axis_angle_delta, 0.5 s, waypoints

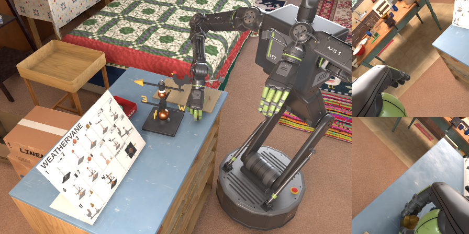R 359 -198 15, 0 2 -100, 74 67 1, 17, tips 15 27 124, 24 56 126, 6 62 125, -10 40 62, -21 39 56. L 383 179 390, 0 0 -100, -95 -31 0, 96, tips 15 12 123, 21 -106 124, 4 -106 125, -13 -107 122, -28 -104 102. Base. Camera 1077 639 1059, -42 -59 -69, -81 58 -1

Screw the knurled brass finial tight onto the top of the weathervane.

right position: 0.1 -0.3 0.2; gripper: 3.6; thumb: 0.0 -0.5 0.0; index: 0.0 1.5 0.0; middle: 0.1 0.9 0.0; ring: 0.0 0.0 0.3; little: 0.0 0.0 0.3
left position: 0.0 0.0 0.0
base: 0.0 0.0 0.0
